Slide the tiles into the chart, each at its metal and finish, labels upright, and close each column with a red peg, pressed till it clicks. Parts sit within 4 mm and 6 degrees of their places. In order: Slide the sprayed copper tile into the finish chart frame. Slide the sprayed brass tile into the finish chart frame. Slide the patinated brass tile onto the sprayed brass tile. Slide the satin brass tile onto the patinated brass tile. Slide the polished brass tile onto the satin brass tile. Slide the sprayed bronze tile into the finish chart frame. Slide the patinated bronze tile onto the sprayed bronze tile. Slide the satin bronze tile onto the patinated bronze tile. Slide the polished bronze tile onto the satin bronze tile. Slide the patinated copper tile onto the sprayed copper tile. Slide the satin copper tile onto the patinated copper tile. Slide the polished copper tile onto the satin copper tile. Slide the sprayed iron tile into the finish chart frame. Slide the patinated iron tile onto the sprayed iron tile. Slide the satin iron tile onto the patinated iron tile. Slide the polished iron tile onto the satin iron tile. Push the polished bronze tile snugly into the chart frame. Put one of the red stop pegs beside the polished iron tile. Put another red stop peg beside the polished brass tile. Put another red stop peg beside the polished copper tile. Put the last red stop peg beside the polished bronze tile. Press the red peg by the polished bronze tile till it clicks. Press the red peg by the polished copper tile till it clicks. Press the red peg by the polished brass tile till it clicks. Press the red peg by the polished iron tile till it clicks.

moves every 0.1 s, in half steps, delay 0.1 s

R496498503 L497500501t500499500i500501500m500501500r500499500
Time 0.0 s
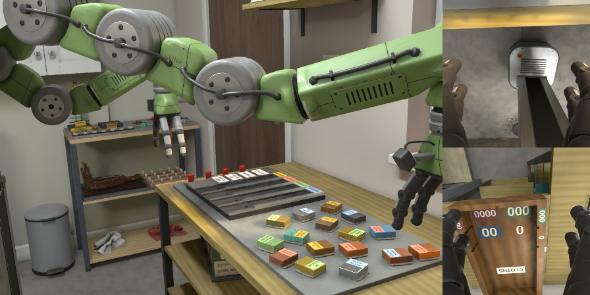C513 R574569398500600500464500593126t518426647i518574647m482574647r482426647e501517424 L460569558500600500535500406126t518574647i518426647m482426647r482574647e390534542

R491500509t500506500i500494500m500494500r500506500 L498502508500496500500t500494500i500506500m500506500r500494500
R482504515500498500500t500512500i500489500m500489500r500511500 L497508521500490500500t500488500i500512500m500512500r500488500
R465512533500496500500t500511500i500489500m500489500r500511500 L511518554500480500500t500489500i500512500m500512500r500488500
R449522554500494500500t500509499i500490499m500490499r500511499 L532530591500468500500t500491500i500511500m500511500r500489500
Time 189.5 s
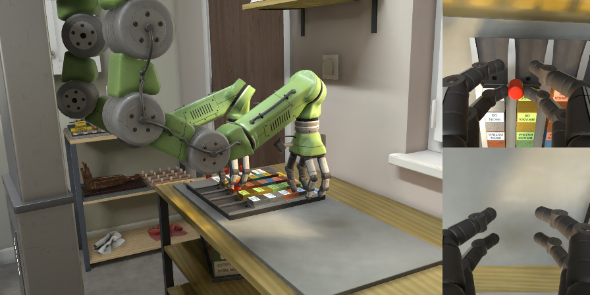C513 R550593527500600499458501591046t519469647i518531647m482531647r482469647e486556492 L504600568488599496458499591028t518522646i518478646m482484645r482516646e436556565

L520516463
L509522484
L503522495
L500514500
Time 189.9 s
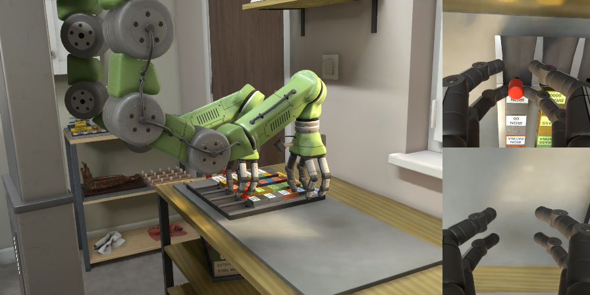C513 R550593526500600500458501591046t519469647i518531647m482531647r482469647e485556491 L508604561488599495458499591028t518522646i518478646m482484645r482516646e441560563

hold
hold
hold
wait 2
L496500503
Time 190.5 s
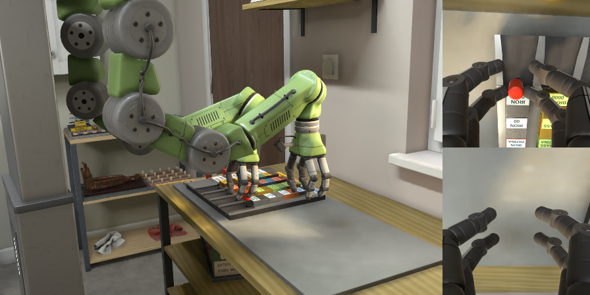C513 R550593526500600500458501591046t519469647i518531647m482531647r482469647e486556491 L509605561489599495458500591028t518522646i518478646m482484645r482516646e441561563

hold
hold
L497498501
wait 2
L498506503
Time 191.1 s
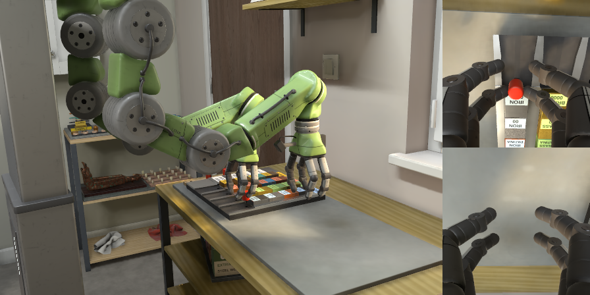C513 R550593526500600500458501591046t519469647i518531647m482531647r482469647e486556491 L508605561489599495458500591028t518522646i518478646m482484645r482516646e440561563

L500512504
L500512504
L499508502e499500502
L497508501e497496501
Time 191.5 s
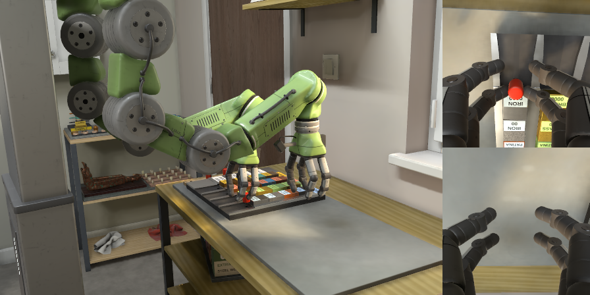C513 R550593526500600500458501591046t519469647i518531647m482531647r482469647e486556491 L509607562488599495458500591028t518522646i518478646m482484645r482516646e441562563

R497498501 L497506501e497496501
Re502502501 L497506501e497498501
Re502504501 L497506501e497498501
L497506501
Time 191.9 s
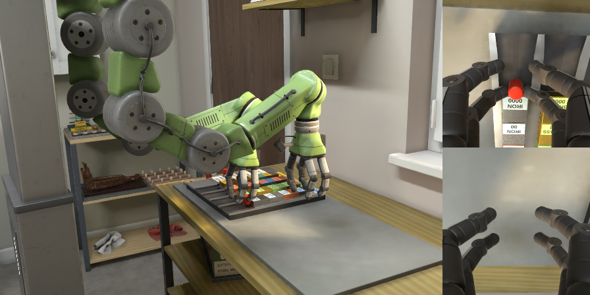C513 R549593527500600500458501591046t519469647i518531647m482531647r482469647e486556492 L509608562489599495458500591028t518522646i518478646m482484645r482516646e440561563

hold
hold
L496508500
L494516499
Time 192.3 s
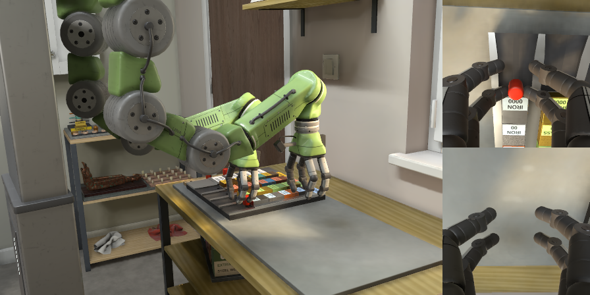C513 R550593527500600500458501591046t519469647i518531647m482531647r482469647e486556492 L509609562489599495458500591028t518522646i518478646m482484645r482516645e440561563

L494516499
L493514501
L495508502
L496504500
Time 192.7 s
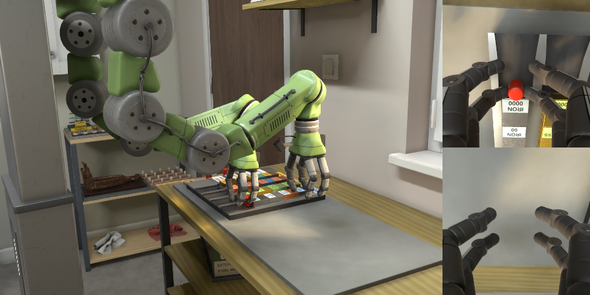C513 R549593527500600500458501591046t519469647i518531647m482531647r482469647e486556492 L508610562490599495458500591028t518522646i518478646m482485645r482516645e439562563

L497502501
hold
hold
hold
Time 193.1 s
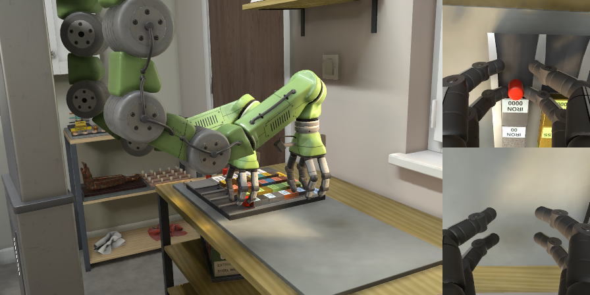C513 R549593527500600500458501591046t519469647i518531647m482531647r482469647e486556492 L508610562489599495458500591028t518522646i518478646m482484645r482516645e439562563

L496504500m500507498r500493498
Lm500501500r500499500
Lt500501500i500499500m500499500r500501500
Lt500502500i500498500m500499500r500501500
Lt500503500i500497500m500498500r500502500
Lt500504500i500496500m500497500r500503500
Lt500502500i500498500
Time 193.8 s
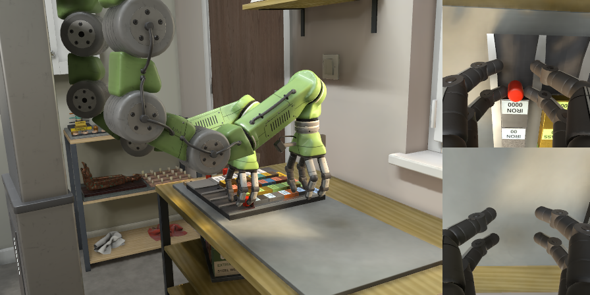C513 R550593527500600500458501591046t519469647i518531647m482531647r482469647e486556492 L508610562489599495458500591034t518525647i518475646m482481645r482519645e439562563

hold
L498492499m500496501r500505501
L498484499m500495501r500505501
L498474503r500505501
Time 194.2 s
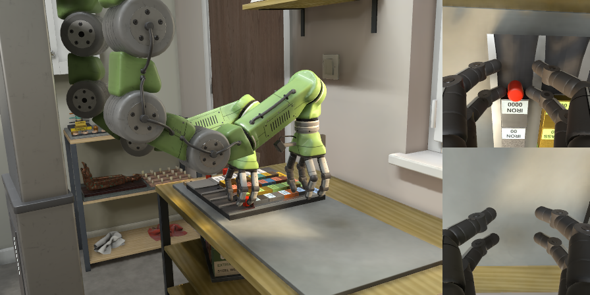C513 R550593527500600500458501591046t519469647i518531647m482531647r482469647e486556492 L508609562489599495458500591036t518526647i518474646m482478646r482523646e439561563

L496468507m500497501
L489472524m500498501
L479486546
L470494575
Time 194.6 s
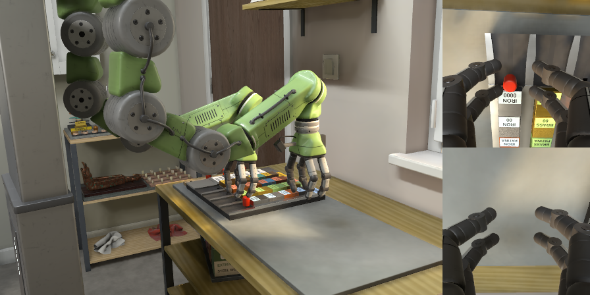C513 R550593527500600500458501591046t519469647i518531647m482531647r482469647e486556492 L507604565489599495458500591036t518526647i518474646m482475647r482525647e439559564

L462498600
L456500615
L453500621
L453500621
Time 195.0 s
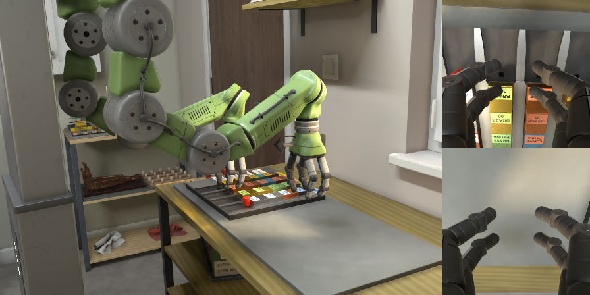C513 R549593527500600500458501591046t519469647i518531647m482531647r482469647e486556492 L499604586489599494458501591036t518526647i518474646m482474647r482525647e434558568

L453500621
L453500621
L453498621
L454498619
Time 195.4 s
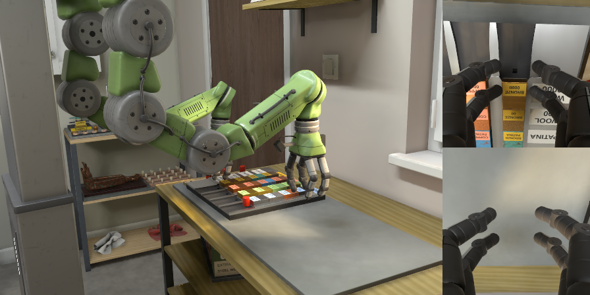C513 R549593527500600500458501591046t519469647i518531647m482531647r482469647e486556492 L490604611489599494458501591036t518526647i518474646m482474647r482525647e432557575

L455498617502502501500
L461500602
L469502581
L480504553
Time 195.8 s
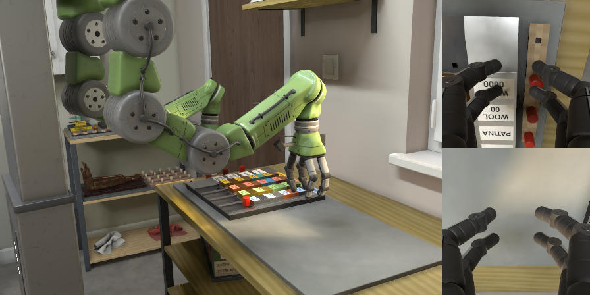C513 R549593527500600500458501591046t519469647i518531647m482531647r482469647e486556492 L481604634489599494459501591036t518526647i518474646m482474647r482525647e433554584

L490504526503500499500
L495504509
hold
hold
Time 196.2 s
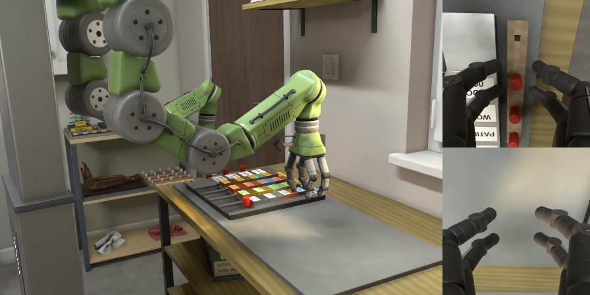C513 R549593527500600500458501591046t519469647i518531647m482531647r482469647e485556492 L479605640489599495459500591036t518526647i518474646m482474647r482525647e434554587

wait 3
L499498497
hold
hold
L499498497
hold
L499500497t500497500i500502500m500503500r500497500
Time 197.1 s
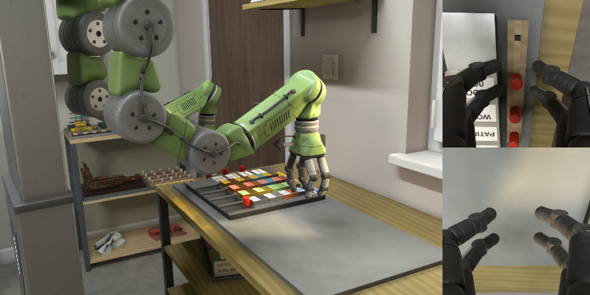C513 R549593527500600499458501591046t519469647i518531647m482531647r482469647e486556492 L480605639489599495459500591036t518526647i518474646m482474647r482525647e434554587

L498506499t500497499i500504499m500505499r500495499
L498514499t500488497i500517495m500518495r500482495
L498522499t500499500i500501500m500501500r500499500
L498526499t500491498i500512497m500512496r500488496
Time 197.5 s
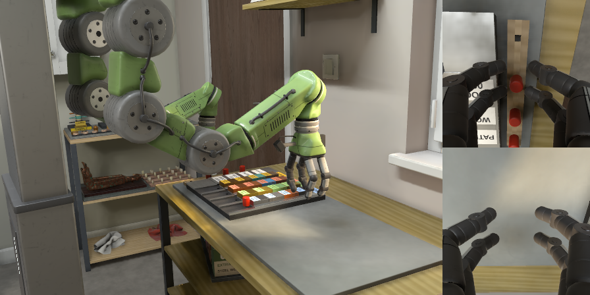C513 R549593527500600500458501591046t519469647i518531647m482531647r482469647e486556492 L480608639489599495459500591018t518518645i518484644m482485644r482515644e434556587

L498520499t500504502i500494503m500493503r500507503
L499510497i500495502m500494502r500506502
Lm500493502r500508503
hold
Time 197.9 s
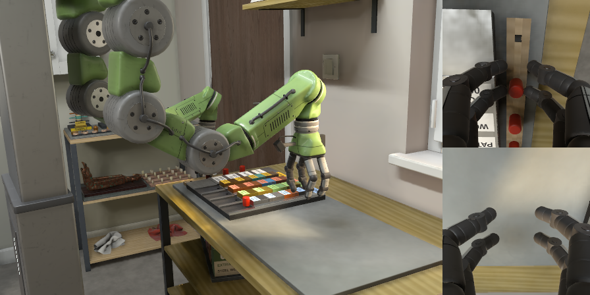C513 R549593527500600500458501591046t519469647i518531647m482531647r482469647e486556492 L480611639489599495459500591026t518521647i518479646m482479647r482521646e433557587

Lm500499500r500501500
hold
hold
hold
Lm500511499r500489499
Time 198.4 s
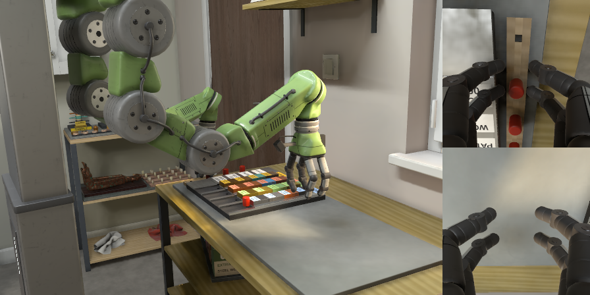C513 R549593527500600500458501591046t519469647i518531647m482531647r482469647e486556492 L480611639489599495459500591028t518522647i518478647m482478647r482522647e433557587

Lm500515495r500485495
Lm500515495r500485495
Lm500515494r500485494
hold
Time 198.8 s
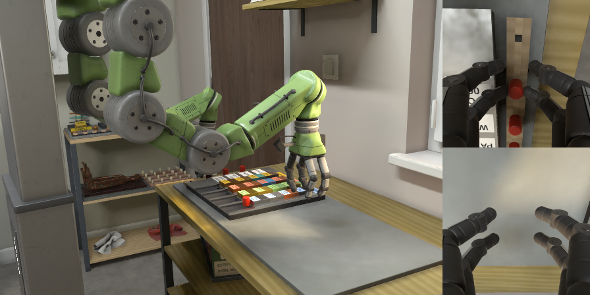C513 R549593527500600499458501591046t519469647i518531647m482531647r482469647e486556492 L480611639489599495459500591028t518522647i518478647m482484646r482516645e433557587

hold
hold
Lm500514494
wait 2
L498488499
L498474499
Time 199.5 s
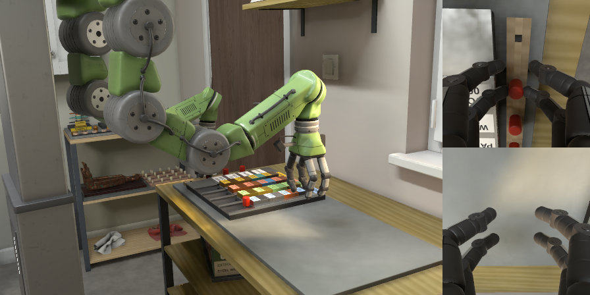C513 R549593527500600499458501591046t519469647i518531647m482531647r482469647e486556492 L480611639489599495459500591028t518522647i518478647m482484645r482516645e433557587

L499456497
L499446493
L505452480
L513466459
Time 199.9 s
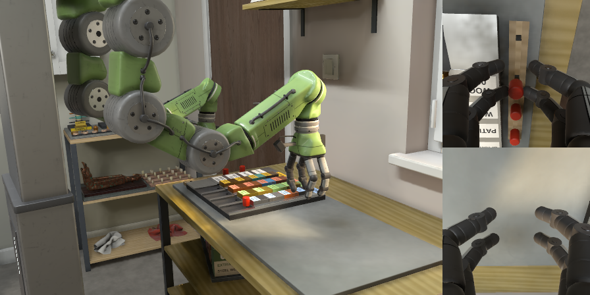C513 R549593527500600499458501591046t519469647i518531647m482531647r482469647e486556492 L480601638489599495459500591028t518522647i518478647m482484645r482516645e434553586

L523484430
L529494406
L536500387
L539500380
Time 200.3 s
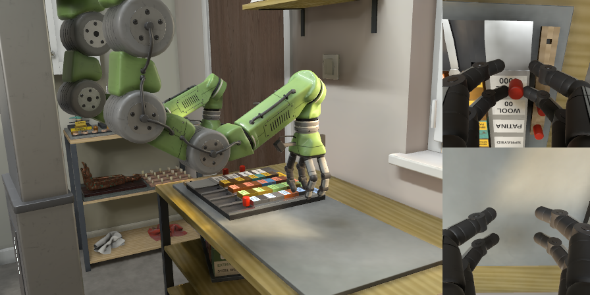C513 R549593527500600499458501591046t519469647i518531647m482531647r482469647e486556492 L485599623489599495459500591028t518522647i518478647m482484645r482516645e433553581

L541500377
L541498377
L540500378
L538498382
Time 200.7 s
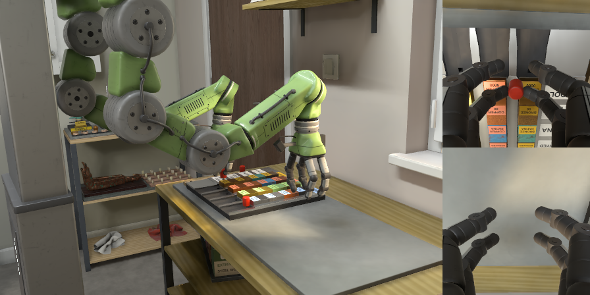C513 R549593527500600499458501591046t519469647i518531647m482531647r482469647e486556492 L495599595489599496459499591028t518522647i518478647m482484645r482516645e432555571

L532500397
L528502417
L518514448
L508522473
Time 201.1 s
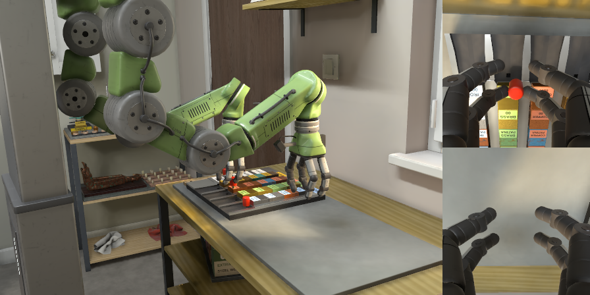C513 R550593527500600500458501591046t519469647i518531647m482531647r482469647e486556492 L501600577488599496459499591028t518522647i518478647m482484645r482516645e434557567

L501524489
L499516497
L497510501
hold
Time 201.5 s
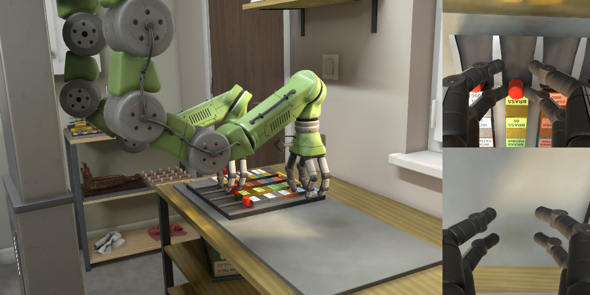C513 R550593527500600500458501591046t519469647i518531647m482531647r482469647e486556492 L501604576489599495459500591028t518522647i518478647m482484645r482516645e434560567

L498500499
hold
hold
L499506502
L502512505
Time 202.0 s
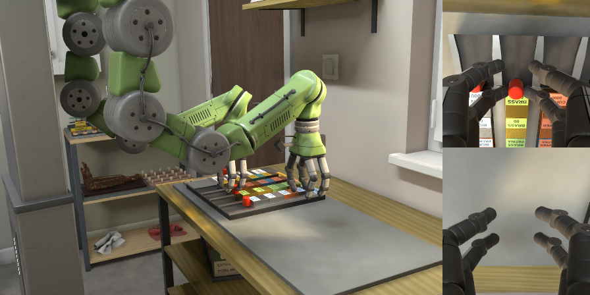C513 R549593527500600500458501591046t519469647i518531647m482531647r482469647e486556492 L501605576489599495459500591028t518522647i518478647m482484645r482516645e434561567

L502512505
L499510502e500500500
L498508499e498496499
L498506499e498498499
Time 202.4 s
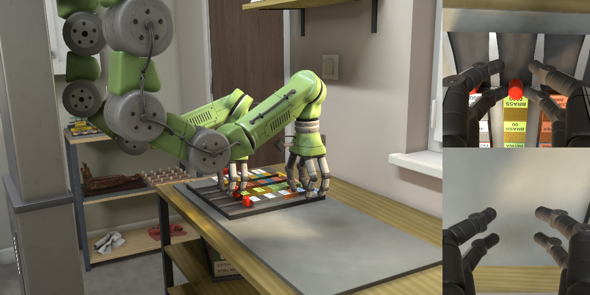C513 R550593527500600500458501591046t519469647i518531647m482531647r482469647e486556492 L502608576489599495459500591028t518522647i518478647m482484645r482516645e434561567

L498506499e500500500
Re502502501 L496506500e498498499
L496504500e498500499
hold
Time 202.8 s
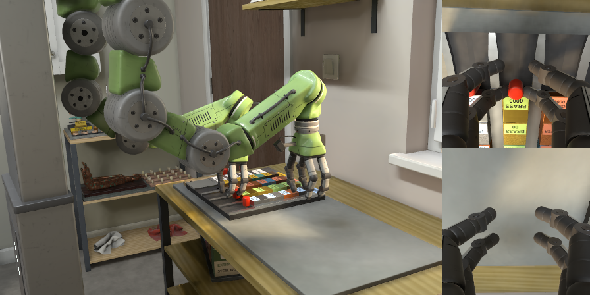C513 R549593527500600500458501591046t519469647i518531647m482531647r482469647e486556492 L502608576489599495459500591028t518522647i518478647m482484645r482516645e434561567

hold
L498502499
L498504499
L496510500
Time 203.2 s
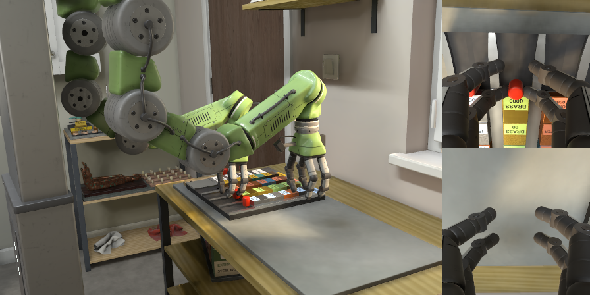C513 R549593527500600500458501591046t519469647i518531647m482531647r482469647e486556492 L502609576489599495459500591028t518522647i518478647m482484645r482516645e434561567

L494516499
L494516499
L496514500
L496508500
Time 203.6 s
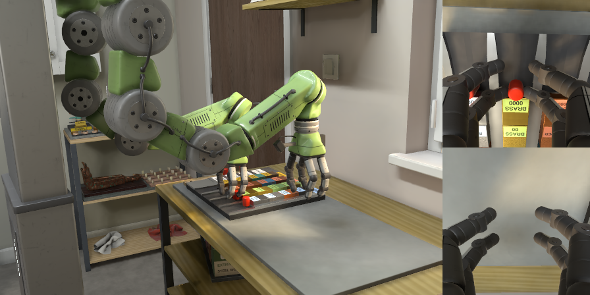C513 R549593527500600500458501591046t519469647i518531647m482531647r482469647e486556492 L502610576490599495459500591028t518522647i518478647m482485644r482516645e434562567

L497504498
L497502498
hold
hold
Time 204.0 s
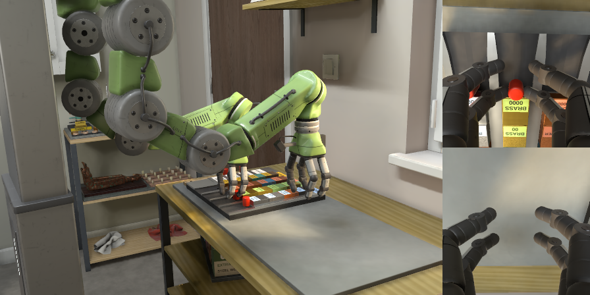C513 R550593527500600500458501591046t519469647i518531647m482531647r482469647e486556492 L502610577489599495459500591028t518522647i518478647m482484644r482516645e434562567

Lm500510496r500489496
Lm500504499r500496499
Lm500499500r500501500
Lt500502500i500498500m500499500r500501500
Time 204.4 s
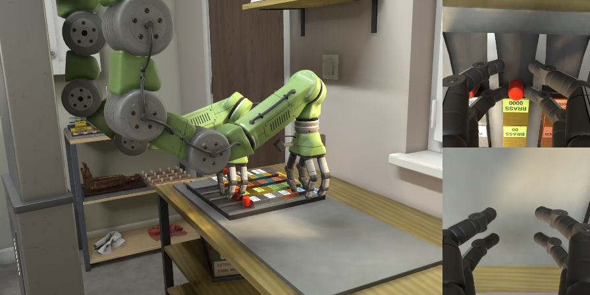C513 R549593527500600500458501591046t519469647i518531647m482531647r482469647e486556492 L502610576489599495459500591028t518522647i518478647m482484644r482517645e434562567

Lt500503500i500497500m500498500r500501500
Lt500504500i500496500m500498500r500502500
Lm500497500r500503500
Lr500503500
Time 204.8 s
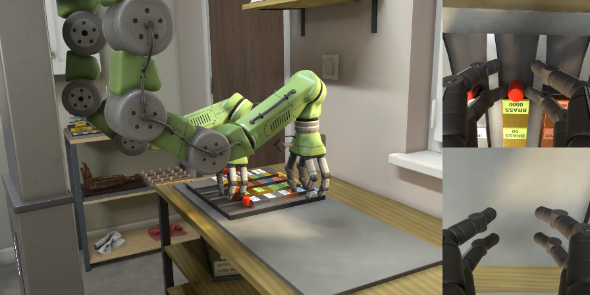C513 R550593527500600500458501591046t519469647i518531647m482531647r482469647e486556492 L502610576489599495459500591034t518525647i518475647m482482644r482519645e434562567

Lm500496501r500505501
L500490500m500495502r500505501
L499480502m500495502
L497470505
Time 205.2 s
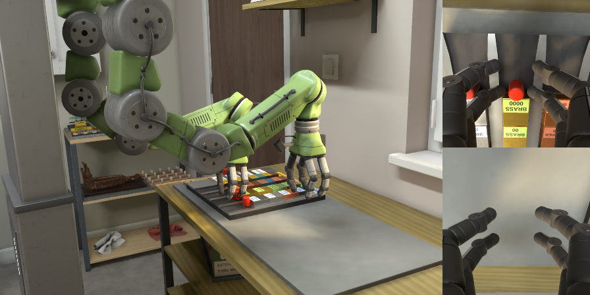C513 R549593527500600500458501591046t519469647i518531647m482531647r482469647e486556492 L502609576489599495459500591036t518526647i518474647m482477646r482524646e434562567

L497468514
L493478537m500499500r500501500
L492490564m500499500
L490498593
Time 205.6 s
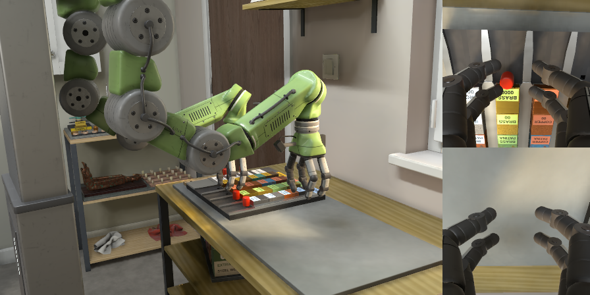C513 R549593527500600500458501591046t519469647i518531647m482531647r482469647e486556492 L501604584489599495459500591036t518526647i518474647m482475647r482525646e435558569

L488500612
L485500625
L485498629
L485498629
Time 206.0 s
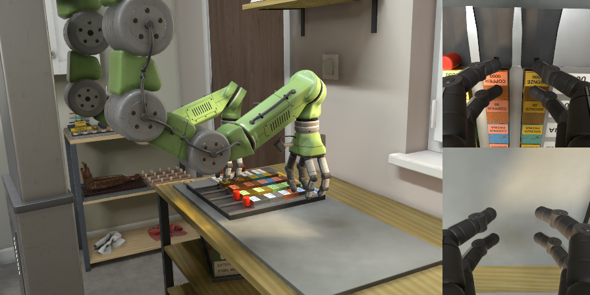C513 R550593527500600500458501591046t519469647i518531647m482531647r482469647e486556492 L499604606489599494459501591036t518526647i518474647m482474647r482526646e437557575

L484498626
L485498625
L487498618
L488500599
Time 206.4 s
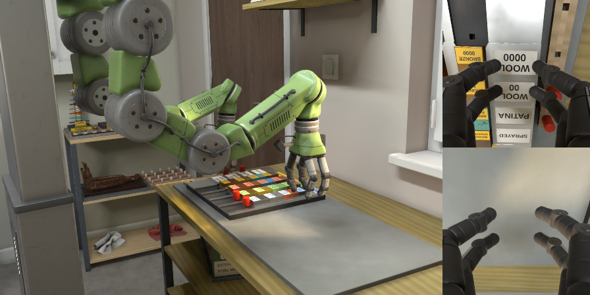C513 R549593527500600500458501591046t519469647i518531647m482531647r482469647e486556492 L496604635489599494459501591036t518526647i518474647m482474647r482526646e444552590

L491502573
L495504541
L496504519
hold
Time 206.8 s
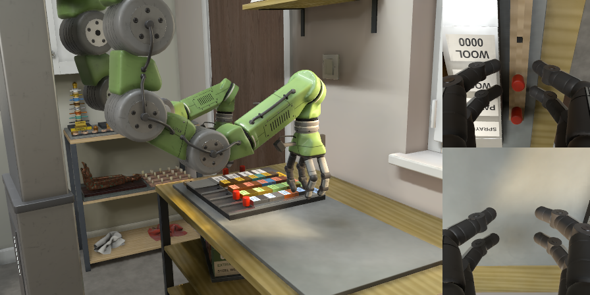C513 R549593527500600499458501591046t519469647i518531647m482531647r482469647e485556492 L495605646489599494459501591036t518526647i518474647m482474647r482526646e446550596

hold
hold
L501506498t500498500i500501500m500501500r500499500
L503514499t500492498i500511497m500511497r500490498
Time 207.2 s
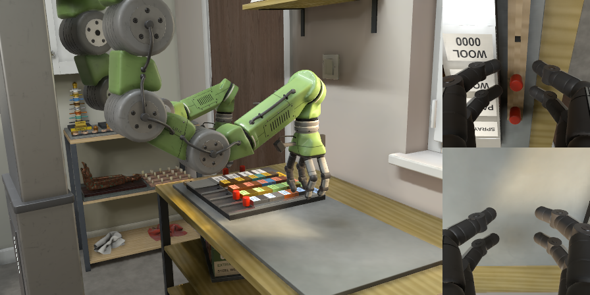C513 R549593527500600500458501591046t519469647i518531647m482531647r482469647e485556492 L495606646489599495459500591036t518526647i518474647m482474647r482525646e446551596

L503522499t500497500i500502500m500502500r500499500
L500526500t500495499i500507499m500506499r500494499
L498518499t500487496i500517494m500517494r500483494
L498508499t500501500i500499501m500499501r500501501
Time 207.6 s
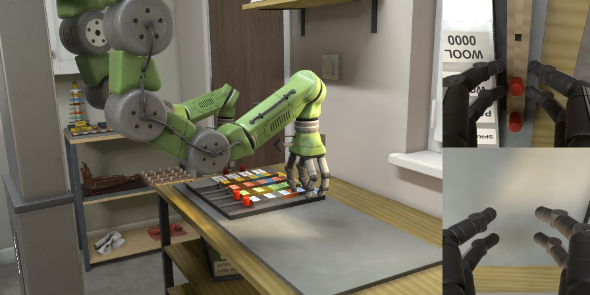C513 R549593527500600499458501591046t519469647i518531647m482531647r482469647e485556492 L495611646489599495459500591018t518517645i518484645m482483645r482517645e446552596

hold
Lm500493503r500507503
Lm500496501r500503501
Lm500499500
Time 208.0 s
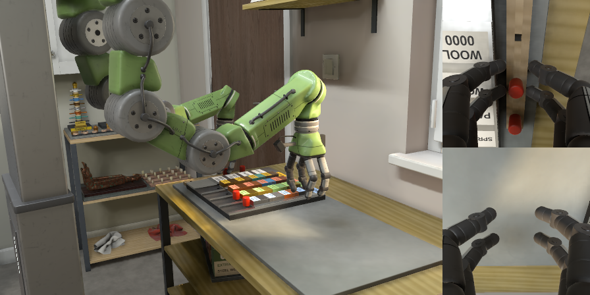C513 R549593527500600500458501591046t519469647i518531647m482531647r482469647e485556492 L495611646489599495459500591027t518522646i518479647m482478647r482522647e446552596

Lm500509500r500491500
Lm500515495r500485495
Lm500515495r500485495
Lm500515494r500485494
Lm500515494r500485494
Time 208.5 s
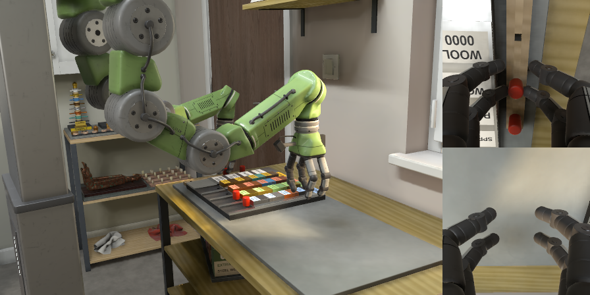C513 R549593527500600499458501591046t519469647i518531647m482531647r482469647e485556492 L495611646489599495459500591028t518522646i518478647m482484646r482516646e446552596

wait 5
L497488496
L497474496
L499456497
L500444496
